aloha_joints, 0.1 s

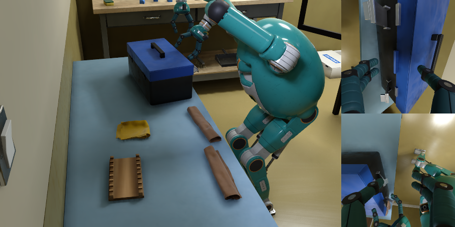R joints 138 123 -82 117 129 -97 -158, 357 -369 201, 4 35 -94, -99 -12 -9, 60, tips 0 -40 146, 12 38 147, -12 37 147. L joints 157 15 -86 102 -96 94 123, 409 -153 165, 68 6 -73, 73 5 68, 85, tips 0 51 146, 12 -50 147, -12 -50 147. Torso joints 336. Base. Camera 874 1449 788, -21 -84 -51, -97 24 0
[2.732, 0.270, -1.501, 1.776, -1.674, 1.639, 2.139, 0.67, 0.000, 0.051, 0.146, 0.012, -0.050, 0.147, -0.012, -0.050, 0.147, 2.404, 2.148, -1.429, 2.037, 2.260, -1.698, -2.749, 0.48, 0.000, -0.040, 0.146, 0.012, 0.038, 0.147, -0.012, 0.037, 0.147, 0.336, 0.000, 0.000, 0.000]

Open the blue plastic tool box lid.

[2.709, 0.264, -1.525, 1.781, -1.753, 1.650, 2.147, 0.67, 0.000, 0.051, 0.146, 0.012, -0.051, 0.147, -0.012, -0.051, 0.147, 2.404, 2.149, -1.430, 2.037, 2.260, -1.697, -2.750, 0.48, 0.000, -0.040, 0.146, 0.012, 0.038, 0.147, -0.012, 0.038, 0.147, 0.337, 0.000, 0.000, 0.000]
